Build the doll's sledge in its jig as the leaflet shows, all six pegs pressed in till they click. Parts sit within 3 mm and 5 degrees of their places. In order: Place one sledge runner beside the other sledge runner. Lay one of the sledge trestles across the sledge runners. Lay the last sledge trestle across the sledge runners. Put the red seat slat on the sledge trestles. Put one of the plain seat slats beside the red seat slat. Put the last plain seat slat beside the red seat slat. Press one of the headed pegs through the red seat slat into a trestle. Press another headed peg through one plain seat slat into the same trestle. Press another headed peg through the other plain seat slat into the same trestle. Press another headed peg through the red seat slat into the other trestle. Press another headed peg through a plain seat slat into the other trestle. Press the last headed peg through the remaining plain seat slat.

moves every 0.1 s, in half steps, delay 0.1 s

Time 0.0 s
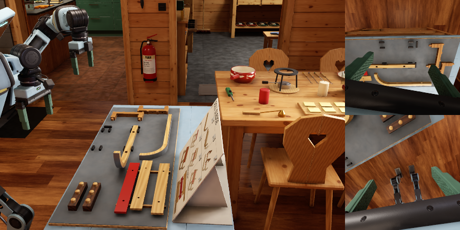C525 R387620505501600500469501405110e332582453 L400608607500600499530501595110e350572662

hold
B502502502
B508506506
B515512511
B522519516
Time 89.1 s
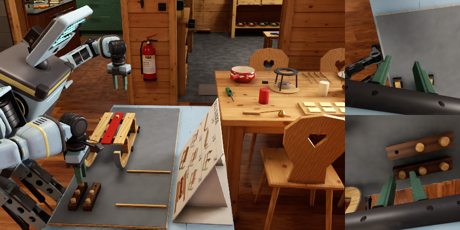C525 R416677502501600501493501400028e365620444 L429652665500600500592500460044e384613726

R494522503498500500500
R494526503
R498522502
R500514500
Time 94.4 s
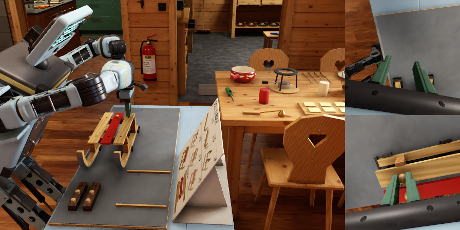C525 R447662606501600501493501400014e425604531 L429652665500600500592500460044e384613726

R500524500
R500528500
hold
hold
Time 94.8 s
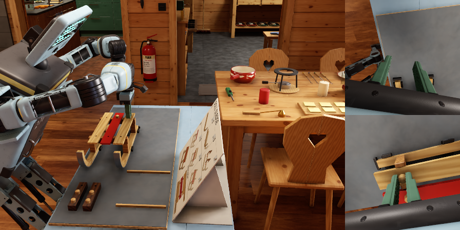C525 R447665606501600501493501400014e426605532 L429652665500600500592500460044e384613726

hold
R502500500
hold
hold
hold
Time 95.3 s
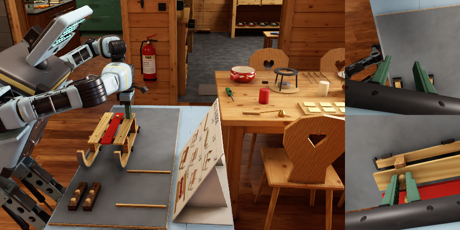C525 R447665606501600501494501400014e426605532 L429652665500600500592500460044e384613726

R500500500500500500514
hold
hold
hold
hold
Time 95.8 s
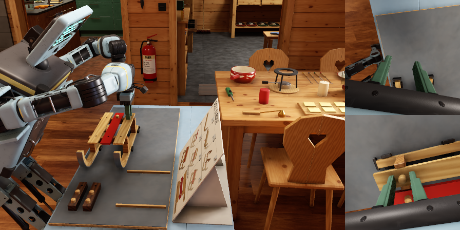C525 R447665606501600501494501400028e426605532 L429652665500600500592500460044e384613726

R500488500
R500472498
R496456474
R489448443
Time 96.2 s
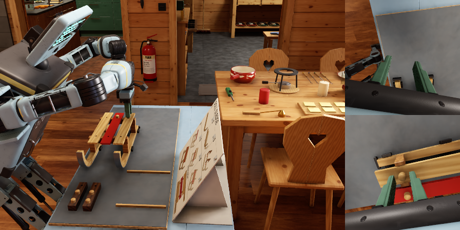C525 R447660604501600501494501400028e425602529 L429652665500600500592500460044e384613726

R484464411
R480492391
R479508381e480498383
R477512380e469500382
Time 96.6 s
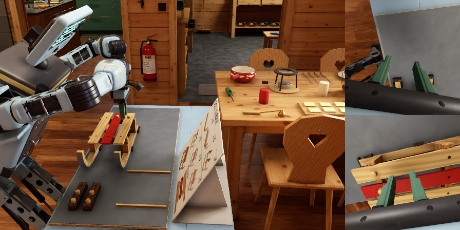C525 R443656582501600501493501400028e422600507 L429652665500600500592500460044e384613726

R477512382e462504387
R477514382
R479514379
R477514380
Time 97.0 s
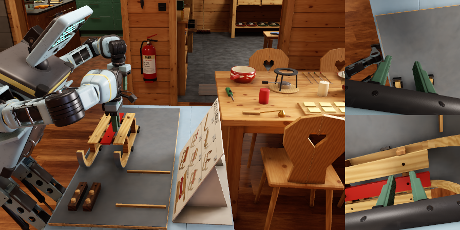C525 R438659556501600501494501400028e413602482 L429652665500600500592500460044e384613726

R477514382e431516406
R477512382
R480512383
R479514381
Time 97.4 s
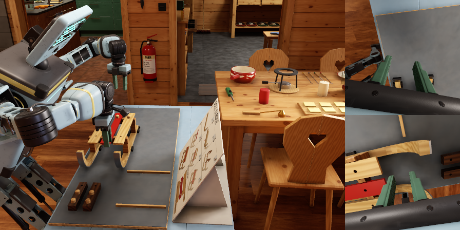C525 R434661530501600501494501400028e397607462 L429652665500600500592500460044e384613726

R479512381
R479510381e405524442
R480514389e410522454
R481518399
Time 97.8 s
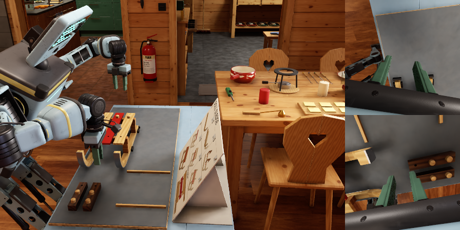C525 R430664504501600501494501400028e377614448 L429652665500600500592500460044e384613726

R485530419
R489546443
R495550468
R499546486
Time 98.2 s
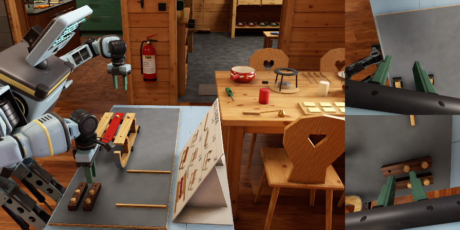C525 R427673491501600501494501400028e366619444 L429652665500600500592500460044e384613726

R500530496500500500500
R500512500
R500502500
hold
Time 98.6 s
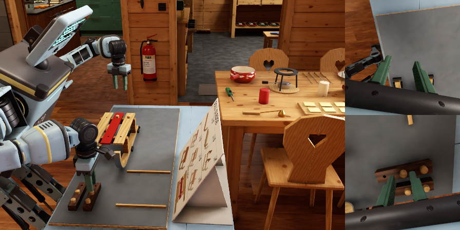C525 R427677490501600501494501400028e366620444 L429652665500600500592500460044e384613726

hold
R498510500
R498522498
R498528498
R500524498
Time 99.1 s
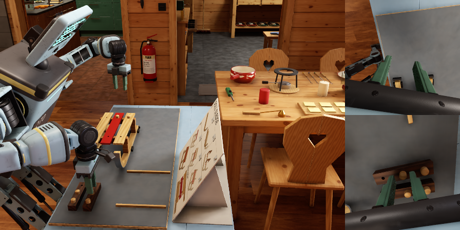C525 R427681490501600501494501400028e365621444 L429652665500600500592500460044e384613726

R500514500
hold
hold
R500500500500500500472
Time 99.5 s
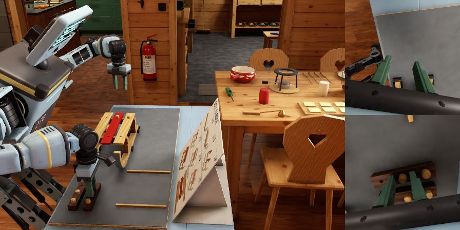C525 R427683490501600501494501400028e365622444 L429652665500600500592500460044e384613726

hold
hold
hold
hold
R500482500
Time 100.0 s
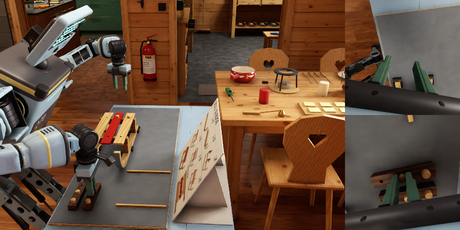C525 R427683490501600500494501400014e365622444 L429652665500600500592500460044e384613726

R500458500
R501430508
R500408522e517468507 Le500502500
R499406552498500500500
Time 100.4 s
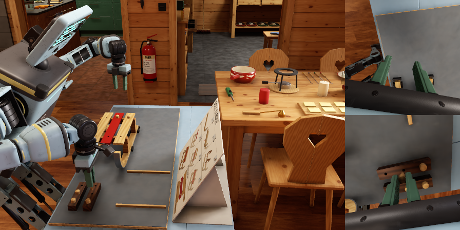C525 R427668492501600501493501400014e366618444 L429652665500600500592500460044e384613726

R497422583
R495448605
R494472617e582460541
R495488625e589456554
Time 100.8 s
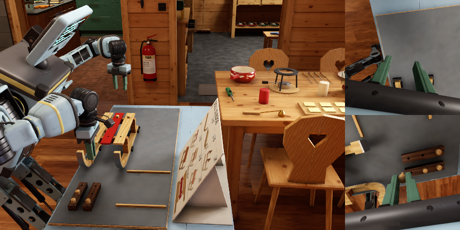C525 R426656513501600500493500400014e381609451 L429652665500600500592500460044e384613726

R495492625e590460562
R495494625e589462572
R495496625e585466581
R495496627e583468593
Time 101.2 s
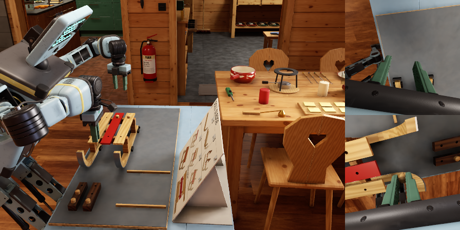C525 R424654541501600500493500400014e401600468 L429652665500600500592500460044e384613726

R495496627e575470602
R495496625e568478606
R495496627e558478615
R497496627e549482618
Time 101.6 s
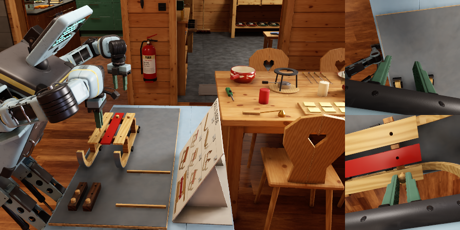C525 R423653568501600500493500400014e415595492 L429652665500600500592500460044e384613726

R497496625e539488619
R497496621e528492616
R496496613e518494611
R497500599e508494594
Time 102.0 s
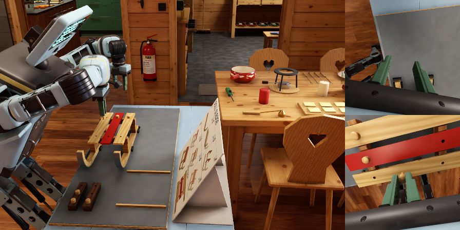C525 R421652594500600500493500400014e421592517 L429652665500600500592500460044e384613726

R497506583
R499518556
R501534530
R501530510
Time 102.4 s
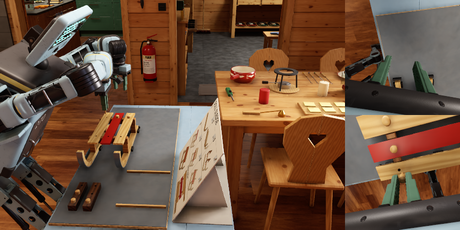C525 R421656607501600500494500400014e422594531 L429652665500600500592500460044e384613726

R502514502
hold
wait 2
R500502500
R500504502
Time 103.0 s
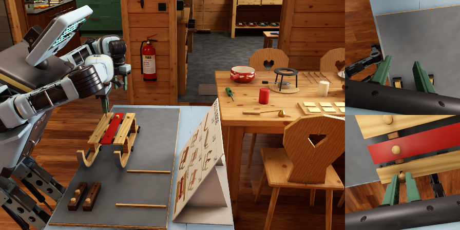C525 R421658607501600500494501400014e423595531 L429652665500600500592500460044e384613726

R500508504
R500510502
R500512500
R500512500
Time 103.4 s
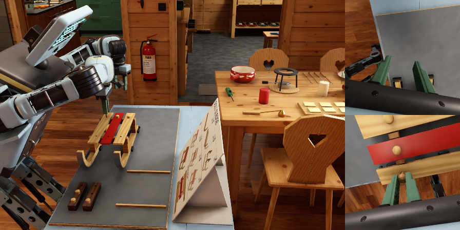C525 R421660608501600500494500400014e423596531 L429652665500600500592500460044e384613726

R500512500
R498512500
R500510500
hold
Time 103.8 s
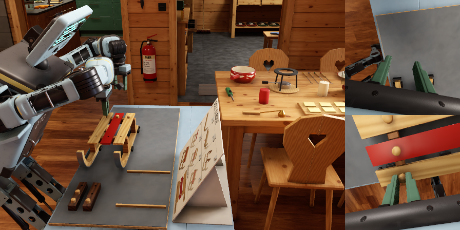C525 R421662608501600500494501400014e423597531 L429652665500600500592500460044e384613726

R500504500
hold
hold
R500508500
R500518500
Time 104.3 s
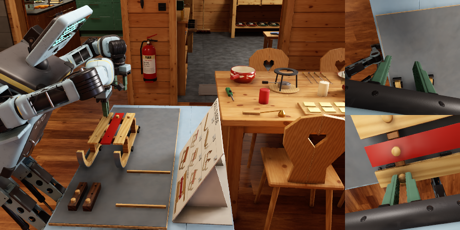C525 R421663608501600500494501400014e423597531 L429652665500600500592500460044e384613726

R500524500
R500528500
R500524500500500500500
hold
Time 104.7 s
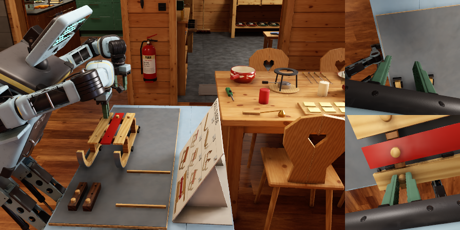C525 R421666608501600500494501400014e424599532 L429652665500600500592500460044e384613726

hold
R500500500
hold
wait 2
R500500502500500500514
